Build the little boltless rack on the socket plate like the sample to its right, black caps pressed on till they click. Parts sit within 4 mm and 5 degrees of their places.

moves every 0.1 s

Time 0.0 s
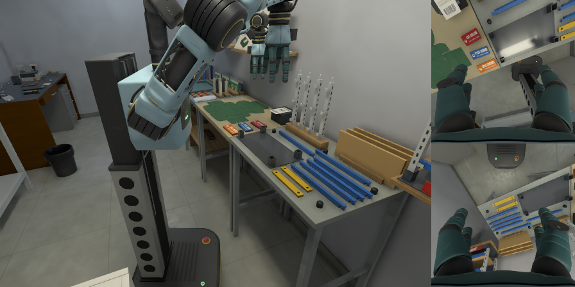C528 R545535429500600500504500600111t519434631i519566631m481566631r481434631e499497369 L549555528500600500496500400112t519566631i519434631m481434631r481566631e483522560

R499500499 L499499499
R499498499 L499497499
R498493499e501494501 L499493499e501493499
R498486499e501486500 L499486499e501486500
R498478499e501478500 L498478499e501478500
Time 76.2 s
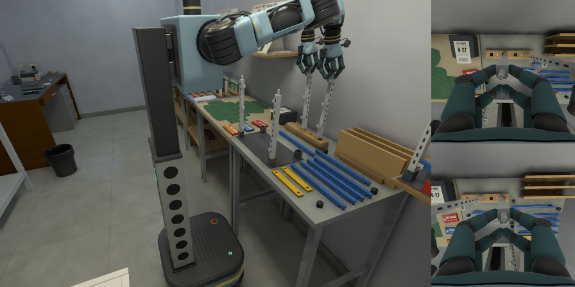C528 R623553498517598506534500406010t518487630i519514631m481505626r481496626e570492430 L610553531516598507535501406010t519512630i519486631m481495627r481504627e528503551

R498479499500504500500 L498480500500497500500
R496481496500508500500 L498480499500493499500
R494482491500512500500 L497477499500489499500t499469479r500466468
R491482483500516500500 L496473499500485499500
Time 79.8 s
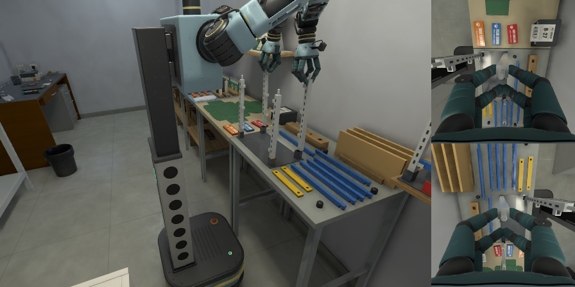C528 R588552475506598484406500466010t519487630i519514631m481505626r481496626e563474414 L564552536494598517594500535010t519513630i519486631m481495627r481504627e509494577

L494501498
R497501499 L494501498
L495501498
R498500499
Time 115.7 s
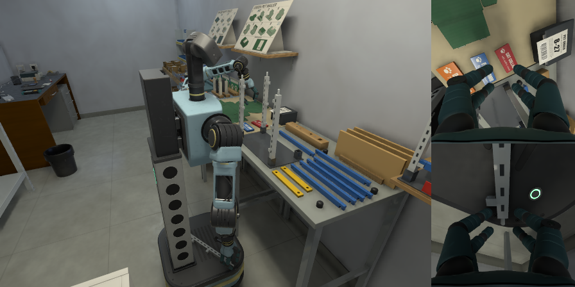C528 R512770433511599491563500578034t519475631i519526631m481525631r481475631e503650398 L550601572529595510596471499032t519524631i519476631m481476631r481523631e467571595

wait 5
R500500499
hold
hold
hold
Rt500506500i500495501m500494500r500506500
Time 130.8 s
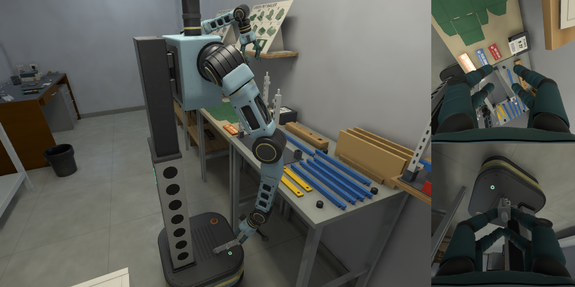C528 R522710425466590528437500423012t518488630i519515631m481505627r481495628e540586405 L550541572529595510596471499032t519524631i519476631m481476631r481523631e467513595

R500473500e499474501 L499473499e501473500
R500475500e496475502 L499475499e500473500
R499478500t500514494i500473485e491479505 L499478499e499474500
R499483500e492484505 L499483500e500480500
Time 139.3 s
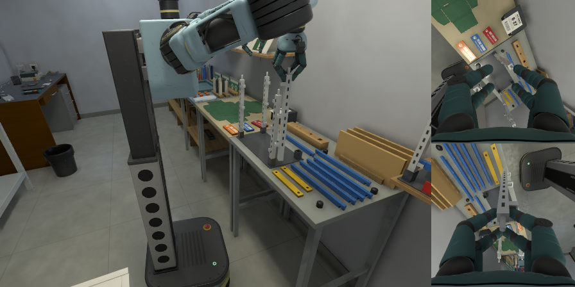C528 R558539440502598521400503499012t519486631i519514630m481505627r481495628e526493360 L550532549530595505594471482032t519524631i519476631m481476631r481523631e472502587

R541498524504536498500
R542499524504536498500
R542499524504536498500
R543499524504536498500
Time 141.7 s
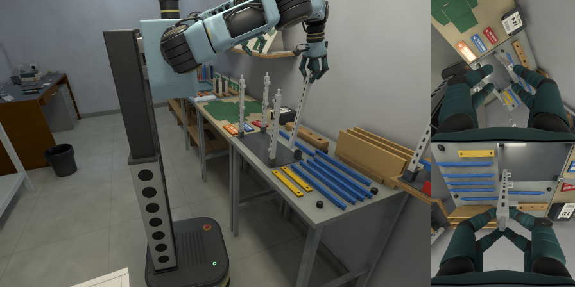C528 R595550473513599505465500594012t519486631i519514630m481506627r481495628e544491407 L550532549530595505594471482032t519524631i519476631m481476631r481523631e472502587

Rt500512495i502479489m500491495r500510494
Ri502480490m500492496r500510495
Ri502480490
Rt500513495i502480490
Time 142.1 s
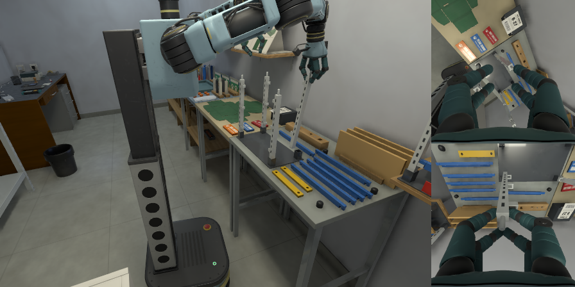C528 R594550473513599505465500594012t519486631i519514630m481506627r481494628e543491407 L550532549530595505594471482032t519524631i519476631m481476631r481523631e472502587

Ri502479490m500491496
Ri502479490
Ri502479490
R499499498500500499500i502480490m500492496
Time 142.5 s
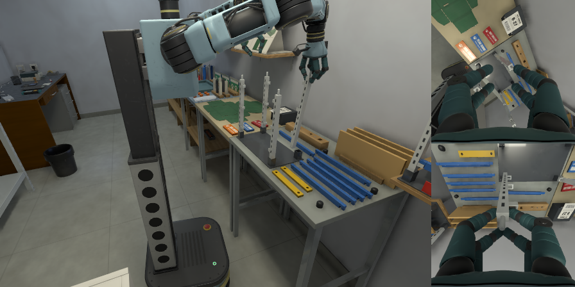C528 R594550473513599505465500594012t519486631i519514630m481506627r481494628e543491407 L550532549530595505594471482032t519524631i519476631m481476631r481523631e472502587

R499500498500500498500t500512495i502480490
Ri502480490r500510495
R499500498500500497500i502480490
R499500498500501496500i502480490
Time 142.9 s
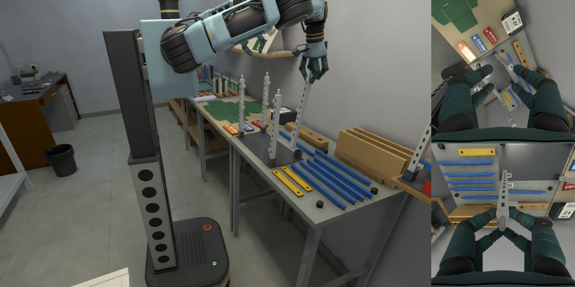C528 R595550473515599505465500594012t519486631i519514630m481506627r481494628e543491406 L550532549530595505594471482032t519524631i519476631m481476631r481523631e472502587

R499500498500501496500t500513495i502480490
R499500498500501496500i502480490
R499501498500501496500i502479490
Ri502480490
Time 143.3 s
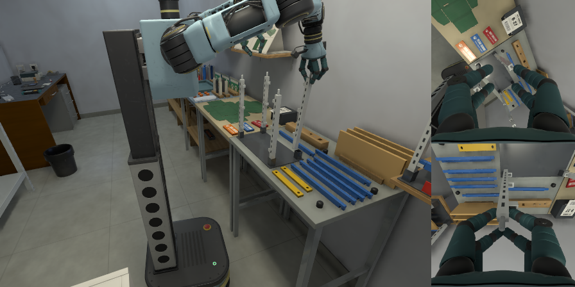C528 R595550473520598505467502594012t519486631i519514630m481506627r481494628e543490405 L550532549530595505594471482032t519524631i519476631m481476631r481523631e472502587

R499501498500500497500i502480490
Ri502480490
R499500498500500498500i502480490
Ri502480490
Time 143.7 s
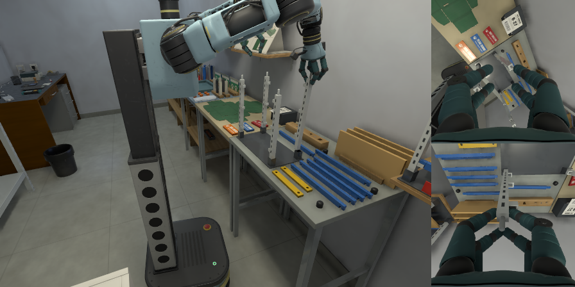C528 R595551473523597505467503594012t519486631i519514630m481506627r481494628e543489404 L550532549530595505594471482032t519524631i519476631m481476631r481523631e472502587

R499499498500501499500i502480490
Rt500512495i502480490
Ri502480490
Rt500513495i502480490
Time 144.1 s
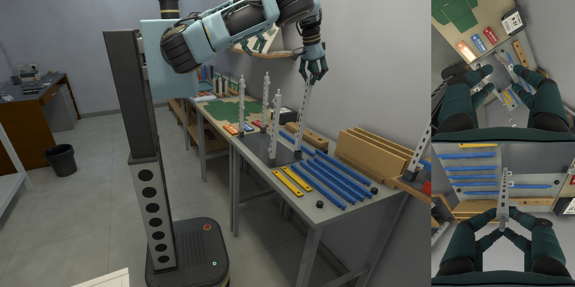C528 R595551472524597504468504595012t519486631i519514630m481506627r481494628e543489404 L550532549530595505594471482032t519524631i519476631m481476631r481523631e472502587

Ri502480490
Ri502480490
Ri502480490
R501500498500499500500i502480490
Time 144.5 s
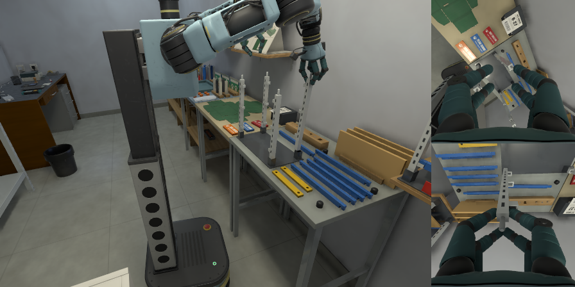C528 R595551472524597504468504595012t519486631i519514630m481506627r481494628e543489404 L550532549530595505594471482032t519524631i519476631m481476631r481523631e472502587

R503501498i502480490
R503504498i502480491
R501507499i502480491
R500508499i502480491
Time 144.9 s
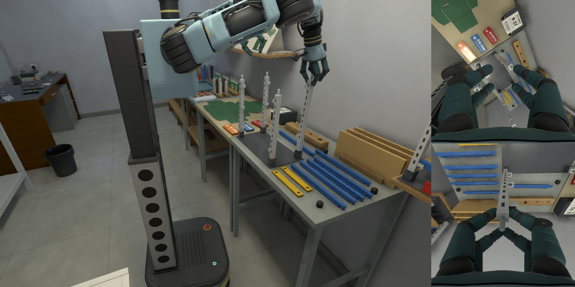C528 R596552472524597504467504594012t519486631i519514630m481506627r481494628e543490404 L550532549530595505594471482032t519524631i519476631m481476631r481523631e472502587

R499508499i502480491
R499505498i502480491
Ri502481491
Ri502481491
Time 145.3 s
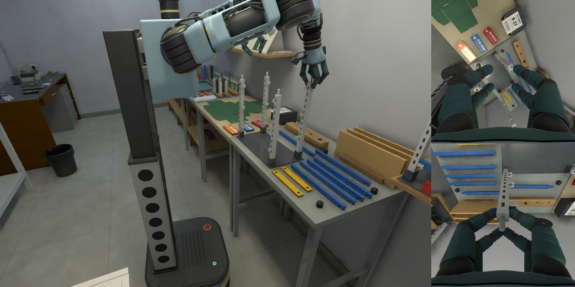C528 R596555472524597505467504594012t519486631i519514630m481506627r481494628e544491405 L550532549530595505594471482032t519524631i519476631m481476631r481523631e472502587

Ri502481491
Ri502481491
Ri502481491
R498503499i502481491
R496511499500500499500i502481491
R495518499i502481491
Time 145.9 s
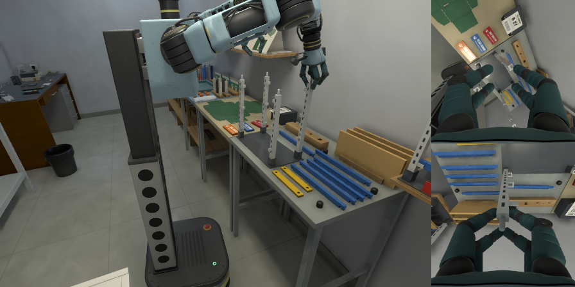C528 R596556472524597504467504594012t519486631i519514630m481506627r481494628e544491404 L550532549530595505594471482032t519524631i519476631m481476631r481523631e472502587

R494521499500500498500i502481491
R495518499i502481491
Ri502481491
Ri502481491
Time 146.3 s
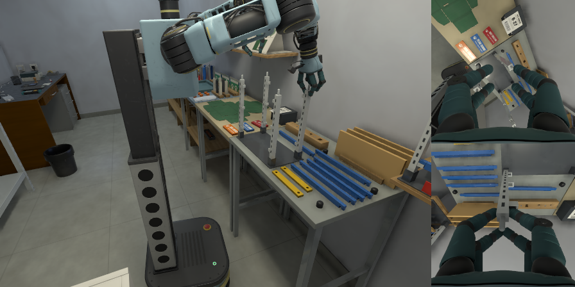C528 R595562473526596504467505594012t519486631i519514630m481506627r481494628e544493404 L550532549530595505594471482032t519524631i519476631m481476631r481523631e472502587

Rt500512495i502481491
Ri502481491
Rt500513495i502481491
R499501499t500510496i502485493m500494497r500508496
Rt500503499i501495498m500498499r500503499
Rt500499500i500501500m500501500r500499500
Rt500497500i500503500m500503500r500497500
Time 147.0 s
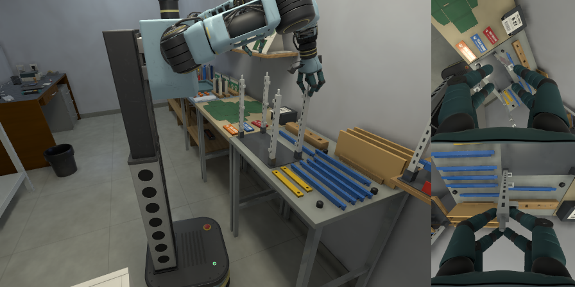C528 R595562473526596504467505594014t519485631i519516630m481507628r481494628e544493404 L550532549530595505594471482032t519524631i519476631m481476631r481523631e472502587

Rt500495500i500505500m500505500r500495500
Rt500489499i500512500m500513502r500486501
Rt500491500i500514501m500514503r500485503
Rt500495500i500513501m500512503r500487502
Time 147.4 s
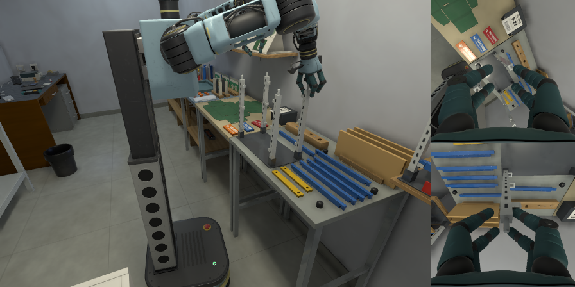C528 R595563473526597504467505594032t519476631i519524630m481517629r481483629e544493404 L550532549530595505594471482032t519524631i519476631m481476631r481523631e472502587

Ri500510500m500508502
hold
R499498499i500507501
R499490499i500506501r500499500
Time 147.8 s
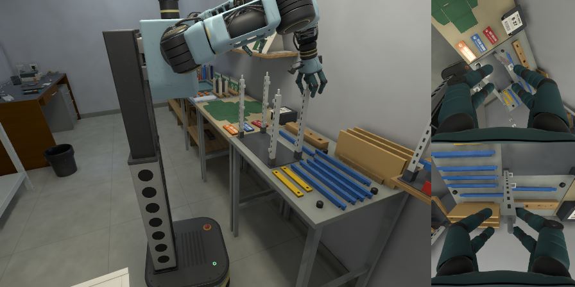C528 R595563472526596504467505594037t519475631i519529630m481524631r481476631e544493404 L550532549530595505594471482032t519524631i519476631m481476631r481523631e472502587

R499479499m500501500
R498465498i500500501
R497455494i500494500
R492458477i500492500
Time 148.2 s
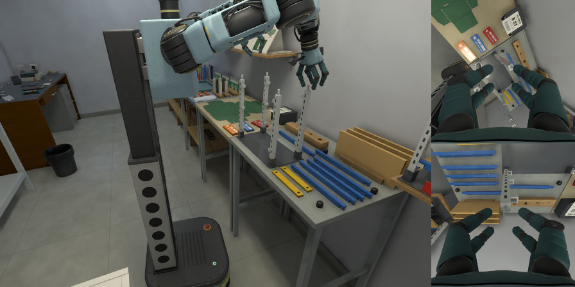C528 R595555472526596504467505594041t519475631i519532631m481525631r481476631e543489403 L550532549530595505594471482032t519524631i519476631m481476631r481523631e472502587

R488466459
R484476444
R482482436e481489443
R481486435
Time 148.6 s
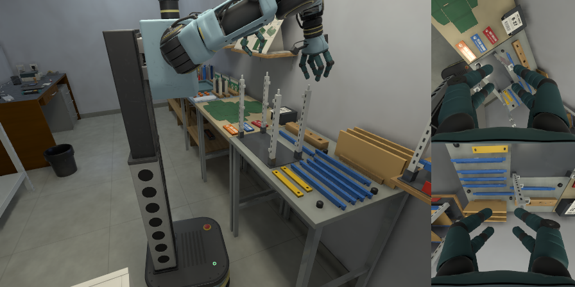C528 R591543457527596505467504594034t519475631i519526631m481525631r481476631e538485387 L550532549530595505594471482032t519524631i519476631m481476631r481523631e472502587

R481488439
R484491450
R488493462
R492496477
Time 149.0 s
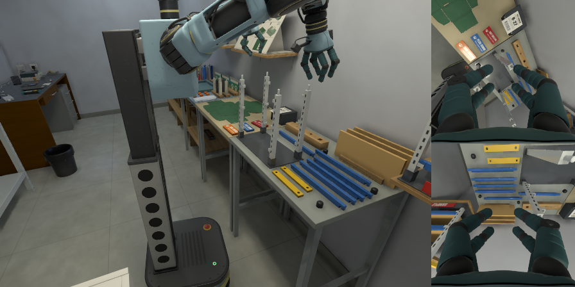C528 R585540439527596505467504594034t519475631i519525631m481525631r481476631e531484371 L549532549530595505594471482032t519524631i519476631m481476631r481523631e472502587

hold
hold
hold
hold
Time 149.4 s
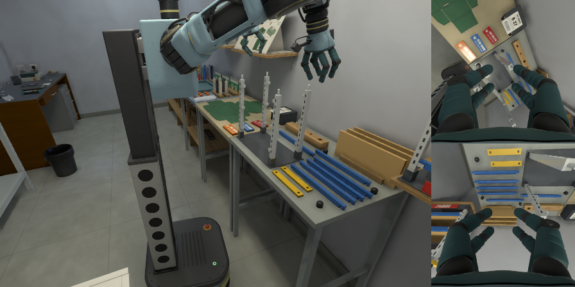C528 R584539437526596504467505594034t519475631i519525631m481525631r481476631e530485369 L550532549530595505594471482032t519524631i519476631m481476631r481523631e472502587

hold
B500502501
B502510504
B504521507
B506532511
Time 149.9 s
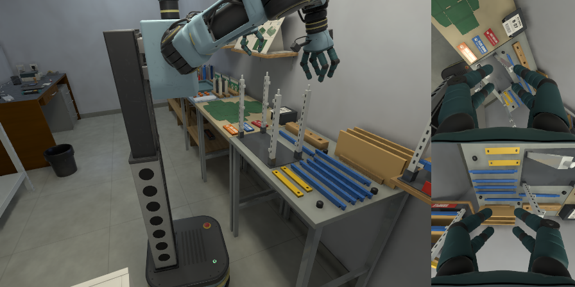C528 R585540441526596505466504594034t519475631i519525631m481525631r481476631e531485374 L549531552530595506594471483032t519524631i519476631m481476631r481523631e471502592

B507541515
B508548517
B509554519
B510557521
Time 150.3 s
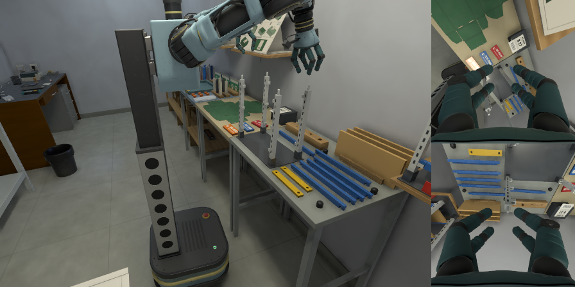C528 R585540471526596506461505592034t519475631i519525631m481525631r481476631e534485400 L543532580530595507595471488032t519524631i519476631m481476631r481523631e463502613

B510559521
B510558521
B509556520
R499499499 B508551518
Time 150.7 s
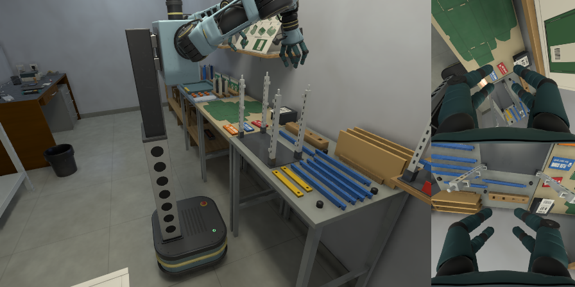C528 R583540505525597508455505589034t519475631i519525631m481525631r481476631e537485431 L535532612530595509595471494032t519524631i519476631m481476631r481523631e453502640

B507544516
B507536513
B505527510
B503516506
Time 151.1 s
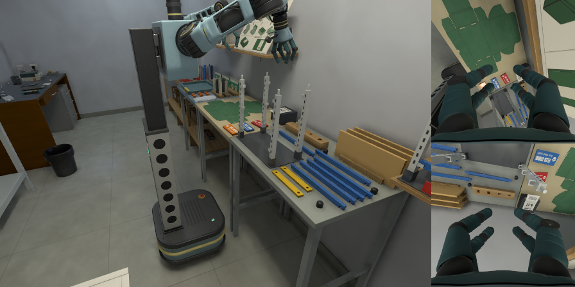C528 R581539528525596508452505587034t519475631i519525631m481525631r481476631e538485451 L528532633529595510596471498032t519524631i519476631m481476631r481523631e445501656

B501506502
hold
hold
hold
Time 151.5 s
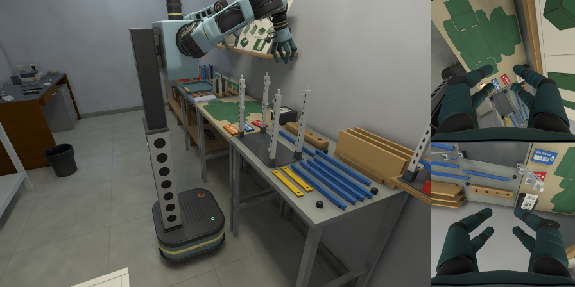C528 R581539528525596509451504587034t519475631i519525631m481525631r481476631e538485453 L527531633529595510596471498032t519524631i519476631m481476631r481523631e444501658

hold
hold
hold
hold
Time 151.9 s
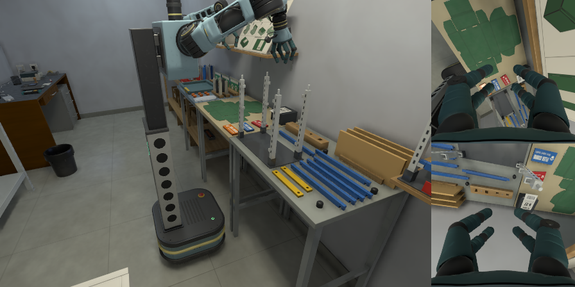C528 R581539530525596509451505587034t519475631i519525631m481525631r481476631e538485453 L527532634529595510596471499032t519524631i519476631m481476631r481523631e444502658

hold
R501509495499496500500t500501500i500499500m500499500 L501504489498499500500
R504521493498491501500t500509497i500486496m500487496r500512497 L503510479494498501500
R509537488497484502500t500503500i500497500m500497500r500502500 L506518465490497502500
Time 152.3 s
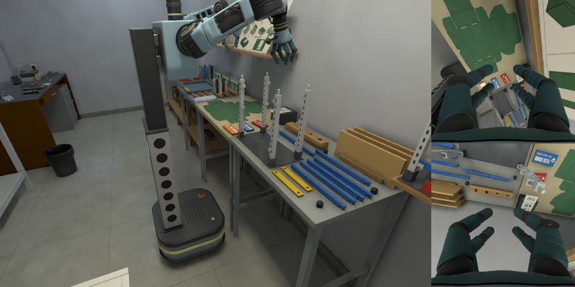C528 R581542528524597509448505585030t519477631i519523631m481523631r481477630e539486453 L528533631529595508596471500032t519524631i519476631m481476631r481523631e445502658

R513550483496478502500t500511496i500483494m500483494r500516495 L509525452486497502500
R515559480496473503500t500498502i500504502m500504502r500497502 L510529443484496503500
R516564478495471503500t500497501i500504501 L510531438482495503500
R515566477495470503500e507526498 L510532437481495503500e527504496
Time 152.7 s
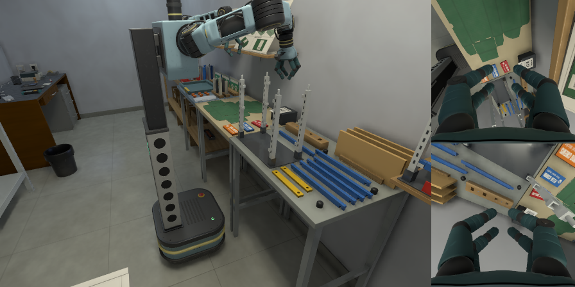C528 R586560523518598510426507567021t519481631i519518630m481518630r481482630e541495450 L531542614526596493596475509032t519524631i519476631m481476631r481523631e453502657

R515566478495469502500 L510533436480495503500e528505495
R515566479495468502500r500498500 L510533437480495502500
R515566479494468503500 L510533437480495503500
R516566479494468503500 L510533437480495503500
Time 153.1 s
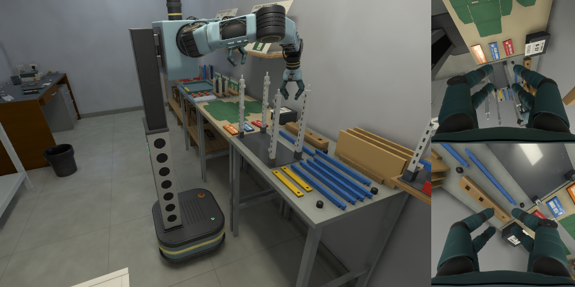C528 R591583516510599509407507536027t519478631i519521631m481522631r481478631e544504451 L535553592523594474596482519032t519524631i519476631m481476631r481523631e463504655

R516566478494468503500 L510533437480495503500
R516566479495469502500 L510533437480494502500
R515566479495469502500 L510533437481495502500e533521485
R515564480495470502500 L509533438481495502500e533522483
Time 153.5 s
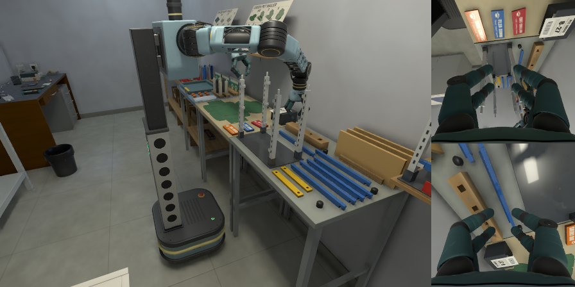C528 R597605508503600505400503499027t519478631i519521631m481522631r481478631e547515457 L539564571522587456595491528032t519524631i519476631m481476631r481523631e474511651

R514561482495473502500 L509531442482495502500
R511550485496478501500 L507526451485496502500
R508537489497483500500 L505519464489497501500
R504521494 L502511478493498500500
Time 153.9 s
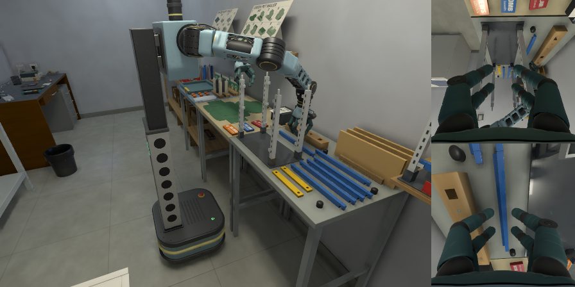C528 R601624502500600501404500472027t519478631i519521631m481522631r481478631e548527465 L542573554521579442594499534032t519524631i519476631m481476631r481523631e483517645

hold
hold
hold
R499499500500500500500
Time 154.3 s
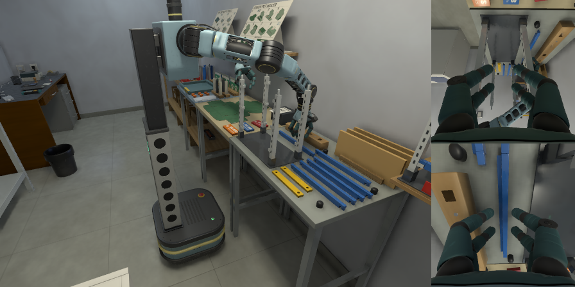C528 R602626502500600500405500468027t519478631i519521631m481522631r481478631e548529466 L542575551522577440594500535032t519524631i519476631m481476631r481523631e484519644

hold
hold
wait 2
R498499501
R498499502 L498500501
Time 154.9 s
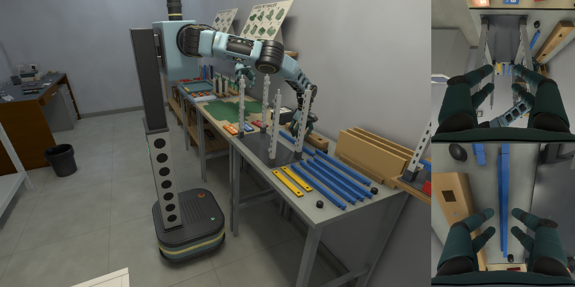C528 R602626502500600500405500468027t519478631i519521631m481522631r481478631e548529466 L542575551522577440594500535032t519524631i519476631m481476631r481523631e484519644

hold
R499499502
hold
hold
